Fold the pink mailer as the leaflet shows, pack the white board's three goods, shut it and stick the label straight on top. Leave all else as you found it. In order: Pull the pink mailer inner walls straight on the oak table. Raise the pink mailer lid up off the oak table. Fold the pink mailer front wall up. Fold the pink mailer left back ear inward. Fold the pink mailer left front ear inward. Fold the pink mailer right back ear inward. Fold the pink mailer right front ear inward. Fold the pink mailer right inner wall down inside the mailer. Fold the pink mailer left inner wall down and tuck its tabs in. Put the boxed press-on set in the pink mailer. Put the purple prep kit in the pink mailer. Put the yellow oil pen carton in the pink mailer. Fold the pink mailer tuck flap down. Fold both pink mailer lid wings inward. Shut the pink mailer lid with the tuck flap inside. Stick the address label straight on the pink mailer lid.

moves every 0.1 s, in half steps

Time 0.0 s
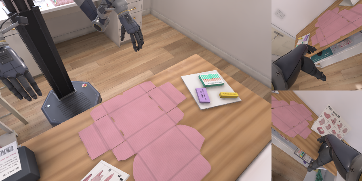C551 R410609346500600500568500426096t515488623i521606624m504606625r487607622l472604602e327598350 L495625433500600500432500574096t515512623i521394624m504394625r487393622l472396602e448629497

R498498501 L498498501t504500500i500497499m500501500r500501500l500501500
Lt514490501i501492497m500515501r500510502l500510505
Lt512480502i502494497m500516501r499516503l497514506
Lt506464503i503494497m499513502r497516502l496514506
Lt501464500i502494497m499516499r497516501l497515504
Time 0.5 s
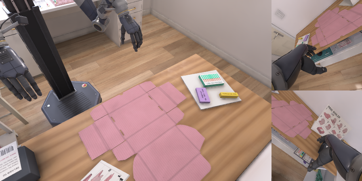C551 R410609346500600500568500426096t515488623i521606624m504606625r487607622l472604602e327598350 L495625433500600500432500574069t527484627i523390622m503410627r485410624l468411609e448629497

Lt501461492m500516498r499516500l498515503
Lt502463487i501493497m501515497r500516499l499515502
Lt502466482i501494497m501515496r501515498l502514501
Lt502470478i501494497m501514495r502515497l504513500
Lt501474475i500494496m501514494r502515496l505513499
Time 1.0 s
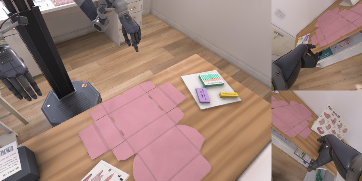C551 R410609346500600500568500426096t515488623i521606624m504606625r487607622l472604602e327598350 L495625433500600500432500574010t529433607i525381618m504435622r486433622l469433612e448629497

Lt501483480i500494496m500513493r502514495l505512498
Li500494496m500513492r502514494l505512497
Lm500512492r502513493l505512496
Lt499500499i501494496m501511491r502512492l505512495
Lt504501500i501494496m501510491r502512491l504512495
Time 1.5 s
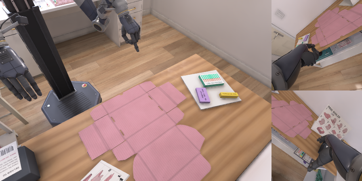C551 R410609346500600500568500426096t515488623i521606624m504606625r487607622l472604602e327598350 L495625433500600500432500574000t531417587i525375615m505457607r490458611l476454607e448629497

Li501494496m501509490r501511491l505511494
L497498502t504500499i500494496m500509490r501510490l507510493
Lt504500498i500495495m500508489r501509490
Lt504500498i500495495m500507489r501508489l508505495
Lt504500499i501493493m500506488r501508489l507501497
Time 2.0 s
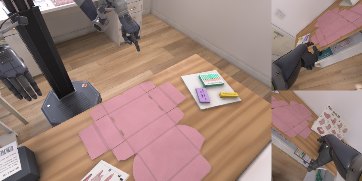C551 R410609346500600500568500426096t515488623i521606624m504606625r487607622l472604602e327598350 L495624433500600500432500574000t538417585i525367607m506470590r491473594l480468598e448629497

Lt495501502i501491491m500504491r501505490l505501497
Lt492500502i501491491m500501493r501503492l504501497
Lt492500502m500499495r500501494l504500497 B501505497
Lm500499495r500500495l504500497 B503513493
Lt499500500m500498495r500500495l504500497 B505521488
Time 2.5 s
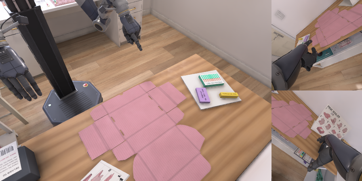C551 R411609347500600500566500425096t515488623i521606624m504606625r487607622l472604602e328598352 L496624433500600501433500575000t530417588i527356597m506471579r492477583l482469594e450629497

Lm500498496r500499495l505501496 B506529483
Lm500498496r500499495l505501496 B508537479
Lm500498496r500499495l505500496 B510543476
Lm500498496r499499495l504500496 B511549472
Lm500497497r499499495l504500496 B513554469
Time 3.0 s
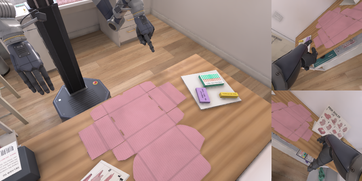C551 R421609354500600500559500419096t515488623i521606624m504606625r487607622l472604602e337598365 L514624432500600500441500580000t530417587i527356597m506468572r492475575l483470590e472629500

Lm500497497r499498496l504500496 B514559466
Lm500497497r500498496l504500495 B515562464
Lm500497497r500498496l504500495 B515565463
Lm500497497r500498496l504501495 B516566462
L500500503m500497497r499498496l504501495 B516567461
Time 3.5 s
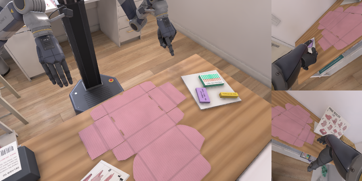C551 R437609363500600500547500412096t515488623i521606624m504606625r487607622l472604602e355598385 L541624427500600500453500588000t530417587i527356597m506462567r492471568l484472584e507629500

R499500501 Lm500497497r499498496l504501495 B516566462
Lr499497496l503500495 B516564463
Lr499497497 B515561464
Lr499497497l502500496 B514558466
Lr499497497l502500496 B512554469
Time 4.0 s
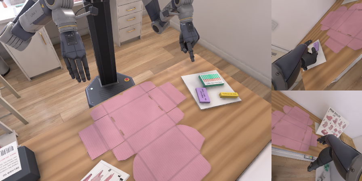C551 R454609369500600500534500406096t515488623i521606624m504606625r487607622l472604602e376598403 L565625418500600500466500594000t530417587i527356597m506460564r490466562l484472578e543629495

Lr500497497l502500496 B511548473
Lr500497497l501500496 B510542476
Ll501500496 B508535480
Ll500500496 B506528484
Ll500499496 B504520489
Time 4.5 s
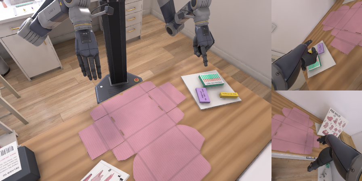C551 R464609372500600500527500404096t515488623i521606624m504606625r487607622l472604602e390598412 L579625411500600500473500596000t530417587i527356597m506460564r490462558l483473572e564629489

B502511493
Ll501499497
Ll501499496
hold
Ll500499497
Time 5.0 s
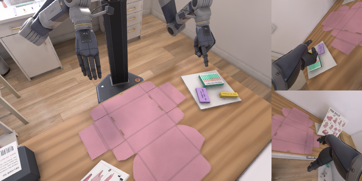C551 R464609372500600500526500403096t515488623i521606624m504606625r487607622l472604602e392598414 L579624411500600500474500597000t530417587i527356597m506460564r490462558l483471567e567629489

Ll500498497
Ll500498497
Ll500498497
Ll500498497
Ll500498497
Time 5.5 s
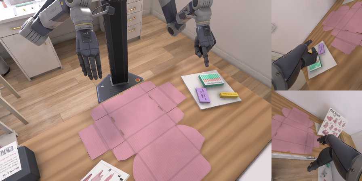C551 R464609372500600500526500403096t515488623i521606624m504606625r487607622l472604602e392598414 L579625411500600500474500597000t530417587i527356597m506460564r490462558l481468562e567629489

Ll500498497
R500502488500498500500 L498500496500502500500l500498497
R504510449502490501500 L490500481503510499500l500498497
R506518413503484502500 L482502467504518500500l500498497
R505522399502482501500 L481504461504520500500l500498497
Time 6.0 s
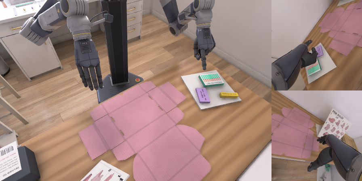C551 R465612358498600502534503406096t515488623i521606624m504606625r487607622l472604602e393597412 L577625405500600503483497598000t530417587i527356597m506460564r490462558l480465557e569627486

R505520396502482501500e519480479 L481504461504520500500l500498497
R505518399502482501500e525474473 L481502461504520500500l499498498
R506518402500482500500e536474470 L482502464504518500500l500498498
R507520400501482498500e543472470 L482502464504518500500
R505520399501482498500 L481502461504520500500l500499500
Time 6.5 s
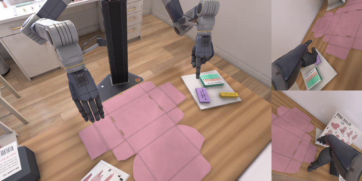C551 R467618330497600505550506414096t515488623i521606624m504606625r487607622l472604602e402590405 L572626394501600508502492600000t530417587i527356597m506460564r490462558l479462554e574621477

R506518406500482500500 L482502464503518502500
R505516415501484503500 L485500470503516502500
R503508446499490502500 L489500482502510501500
hold
hold
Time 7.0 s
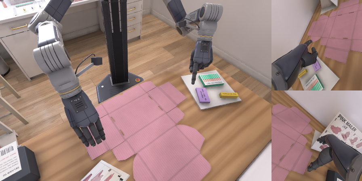C551 R467621315496600506558507419096t515488623i521606624m504606625r487607622l472604602e415583398 L569627388501599511512489599000t530417587i527356597m506460564r490462558l479462555e575618471

hold
R499500502
L500500500
L501500498
hold
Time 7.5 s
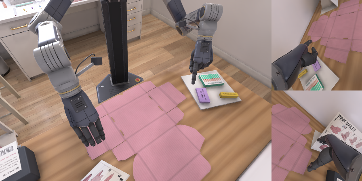C551 R467621315496600506558507419096t515488623i521606624m504606625r487607622l472604602e415583398 L569627388501599511511489599000t530417587i527356597m506460564r490462558l479462555e575618471

hold
L501500503
R498504503e503502499 L501506503e503504499
R498516503e503516499 L499518502e503516499
R499530502e505530499 L499530502e502530497
R499544502e505540499 L499542502e499540497
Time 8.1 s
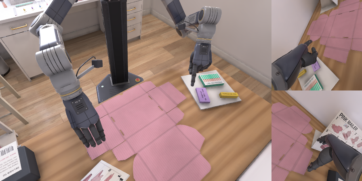C551 R467625315496600506558507419096t515488623i521606624m504606625r487607622l472604602e415587398 L569631388501599510511490599000t530417587i527356597m506460564r490462558l479462555e575621472

R501552503e504546500 L499550502e497546501
R499548502e504546500 L499548502e497544501
R499540502e505540499 L499542502e498540499
R500536504e504536498 L499536502e499538497
R500538504e503538499 L499538502e501538498
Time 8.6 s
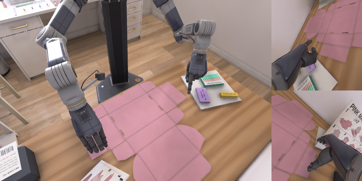C551 R467638315496600506558507419096t515488623i521606624m504606625r487607622l472604602e415599399 L569644388501599511511489599000t530417587i527356597m506460564r490462558l479462555e575634472

R499536502e505538499 L499538502e501538498
R499536502e505538499 L499538502e501538498
R499536502e505538499 L499536502e502538497
R499534502e504536498 L501534503e503538495
R499524502e504532498 L499524502e504532493
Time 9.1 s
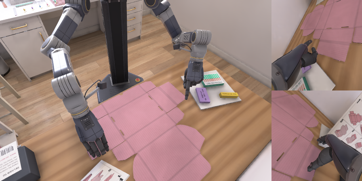C551 R467649315496600506558507419096t515488623i521606624m504606625r487607622l472604602e415610398 L569655388501599510511489599000t530417587i527356597m506460564r490462558l479462555e575645472

R498512503 L499512502e503516495
Le499504497
hold
hold
hold
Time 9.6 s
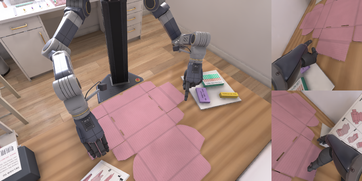C551 R467650315496600505558507419096t515488623i521606624m504606625r487607622l472604602e415612398 L569656388501599510511490599000t530417587i527356597m506460564r490462558l479462555e575647471

R500512500 L497524501
R500524500 L498546499
R500530500501500498500 L498542499499502497500
R501526498 L497528501
R500514500 L499514502500500500500
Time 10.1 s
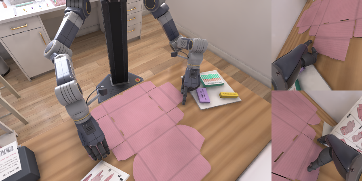C551 R467657314496600506558507419096t515488623i521606624m504606625r487607622l472604602e416615399 L569665388502599510512490599000t530417587i527356597m506460564r490462558l479462555e572651474

hold
Li500500499
Li501498497
hold
L499500502i500501500
R500498504 Li499502503
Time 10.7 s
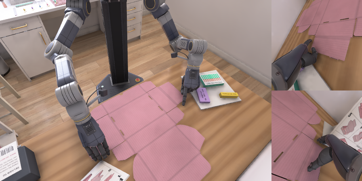C551 R467657314496600506558507419096t515488623i521606624m504606625r487607622l472604602e416615399 L569666388501599511512489599000t530417587i528354594m506460564r490462558l479462555e572651474

L498498503i499503503
R498498503 Li499504505
Li499505506
Li499505506
Li500505506
R500504504 Li500504505
